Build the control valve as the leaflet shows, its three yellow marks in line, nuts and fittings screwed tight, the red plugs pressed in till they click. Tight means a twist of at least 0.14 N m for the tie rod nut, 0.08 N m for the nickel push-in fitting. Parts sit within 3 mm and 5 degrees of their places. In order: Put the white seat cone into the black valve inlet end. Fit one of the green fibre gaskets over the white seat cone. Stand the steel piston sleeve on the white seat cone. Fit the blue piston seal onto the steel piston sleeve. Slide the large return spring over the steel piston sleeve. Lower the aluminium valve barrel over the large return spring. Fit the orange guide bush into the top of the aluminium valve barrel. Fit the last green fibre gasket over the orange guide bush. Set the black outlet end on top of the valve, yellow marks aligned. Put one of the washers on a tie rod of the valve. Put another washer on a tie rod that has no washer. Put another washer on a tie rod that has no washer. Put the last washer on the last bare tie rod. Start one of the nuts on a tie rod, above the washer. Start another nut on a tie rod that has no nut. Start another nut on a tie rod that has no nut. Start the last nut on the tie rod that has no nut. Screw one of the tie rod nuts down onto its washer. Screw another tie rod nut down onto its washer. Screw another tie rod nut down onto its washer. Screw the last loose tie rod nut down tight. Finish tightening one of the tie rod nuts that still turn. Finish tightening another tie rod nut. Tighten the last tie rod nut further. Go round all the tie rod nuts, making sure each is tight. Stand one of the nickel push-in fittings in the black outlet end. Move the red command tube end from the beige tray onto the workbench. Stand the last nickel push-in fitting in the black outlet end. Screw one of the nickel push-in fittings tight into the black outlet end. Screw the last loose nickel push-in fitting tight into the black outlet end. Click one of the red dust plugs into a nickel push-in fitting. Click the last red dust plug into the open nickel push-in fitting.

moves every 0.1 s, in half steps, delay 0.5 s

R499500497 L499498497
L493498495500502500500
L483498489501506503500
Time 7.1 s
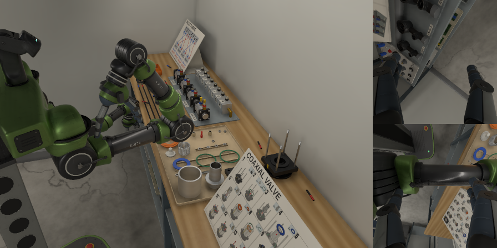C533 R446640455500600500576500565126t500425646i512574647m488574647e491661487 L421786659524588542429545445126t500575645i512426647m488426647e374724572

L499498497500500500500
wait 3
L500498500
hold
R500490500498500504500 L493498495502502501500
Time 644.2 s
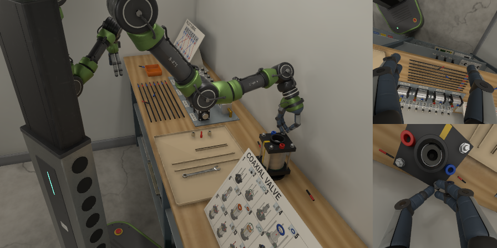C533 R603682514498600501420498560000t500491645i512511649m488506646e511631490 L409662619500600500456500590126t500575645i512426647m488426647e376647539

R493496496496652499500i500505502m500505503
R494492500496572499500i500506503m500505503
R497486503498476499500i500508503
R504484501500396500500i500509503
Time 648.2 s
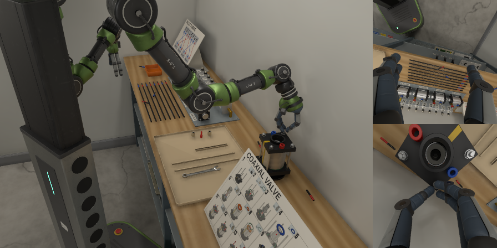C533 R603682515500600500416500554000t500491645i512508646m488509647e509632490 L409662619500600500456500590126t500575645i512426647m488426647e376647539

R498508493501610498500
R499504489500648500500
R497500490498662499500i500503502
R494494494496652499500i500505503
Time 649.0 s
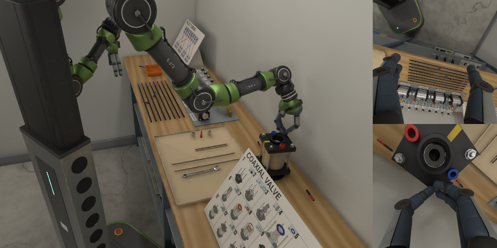C533 R603684514499600502424498565000t500491645i512506646m488509647e511631490 L409662619500600500456500590126t500575645i512426647m488426647e376647539

R505494498499340497500t500499500i500495497m500502501
R503508503499352496500t500499500i500496498
R499518504499432496500
R497518501499528496500
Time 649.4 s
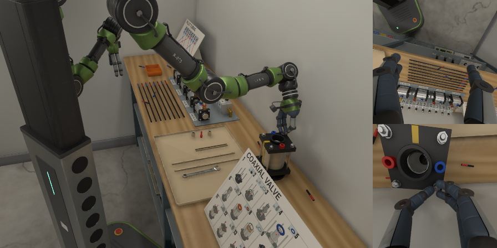C533 R602684514500600501468499595002t500491645i512510648m488509647e517625494 L410662619500600500456500590126t500575645i512426647m488426647e376647539

R498514495501606498500m500502501
R499508491498646499500m500504503
R499504491498664499500m500507505
R496502492496652499500
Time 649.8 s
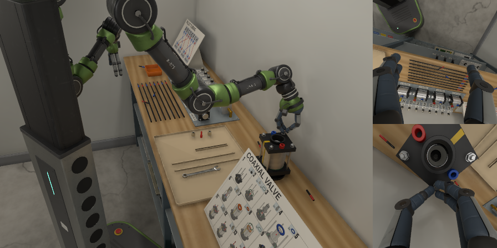C533 R603683514498600501409498541000t500491645i512508647m488507646e508633488 L409662619500600500456500590126t500575645i512426647m488426647e376647539

R495498496496572499500m500508505
R498488499496476499500m500507503
R503482499498396499500t500501500m500503500
R506484496498356499500m500498498
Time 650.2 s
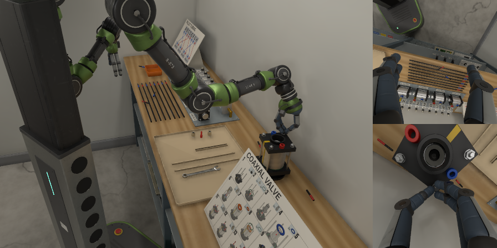C533 R602684514499600501417499556000t500491645i512508647m488505644e511631490 L409662619500600500456500590126t500575645i512426647m488426647e376647539

R505494498499340497500m500495497
R503510503499352497500m500495498
R499518504499432496500
R496518501499528496500m500498499
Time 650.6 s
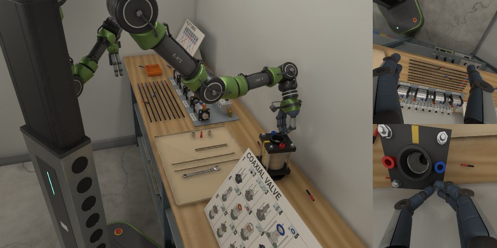C533 R602684514500600501468499595002t500490645i512508647m488512649e517625494 L410662620500600500456500590126t500575645i512426647m488426647e376647539

R496510494501606498500m500497499
R497504490500646500500m500497499
R497500490498664499500t500499500i500504502
R494498494496654499500i500506503
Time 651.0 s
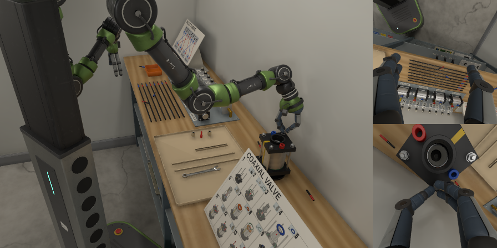C533 R603683514498600501413498550001t500491645i512508647m488511648e508633488 L409662619500600500456500590126t500575645i512426647m488426647e376647539

R494492498496572499500i500508503
R498486499496476499500i500510504
R503484499498396499500i500510503m500499501
R506484496500356500500t500501500i500497499m500502501
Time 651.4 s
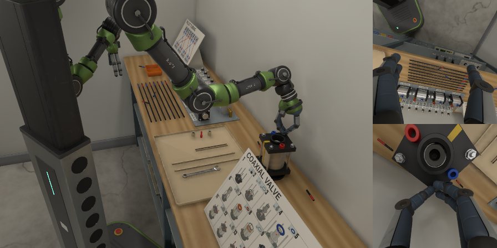C533 R603684514499600501417499556000t500491646i512506646m488508646e510631490 L409662619500600500456500590126t500575645i512426647m488426647e376647539

R505496498501340498500
R501508503499352496500
R499516504499434496500
R496518501499528496500
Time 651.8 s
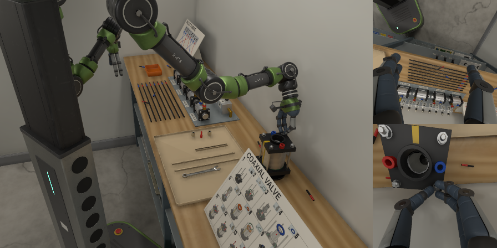C533 R602684514500600501464499593001t500490646i512511648m488506646e517625494 L410662619500600500456500590126t500575645i512426647m488426647e376647539

R496514494501606498500
R499510491500646500500m500502502
R499506491498664499500m500506504
R494502492496654501500m500508505
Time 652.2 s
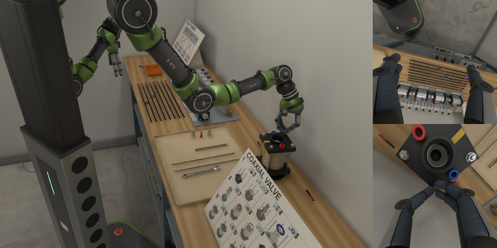C533 R603683514498600501409498541000t500491646i512509647m488508647e508633488 L409662619500600500456500590126t500575645i512426647m488426647e376647539

R495494496496572499500
R496484499496476499500t500499500i500500499m500503501
R501482498498396499500m500498499
R505482498498356499500i500499499m500496498
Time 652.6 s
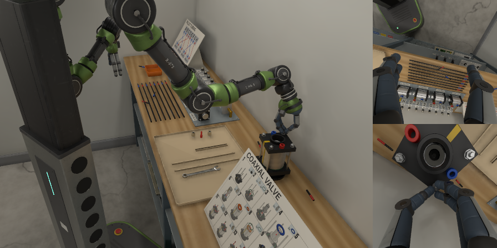C533 R602684514500600502423498564000t500491646i512508647m488505645e510631490 L409662619500600500456500590126t500575645i512426647m488426647e376647539

R505496498499340497500m500496498
R503510503499352497500t500501500
R499518504499434496500i500500501
R496518501499528497500
